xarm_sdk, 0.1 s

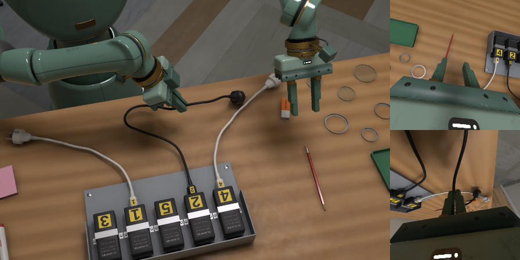R 575 122 893, 22 47 -85, -90 43 0, 5. L 734 349 964, 60 -10 -80, -20 -98 -2, 38. Camera 1150 -121 1768, -48 24 -84, 41 91 2
right.set_servo_cartesian([575.2, 122.0, 892.7, -179.9, 31.2, -115.2])
right.set_gripper_position(37)
left.set_servo_cartesian([734.1, 348.9, 963.8, -178.2, -37.1, -12.6])
left.set_gripper_position(295)

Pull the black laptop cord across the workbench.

right.set_servo_cartesian([574.2, 113.1, 861.6, -179.7, 29.4, -115.9])
right.set_gripper_position(0)
left.set_servo_cartesian([734.2, 348.9, 963.7, -178.2, -37.1, -12.6])
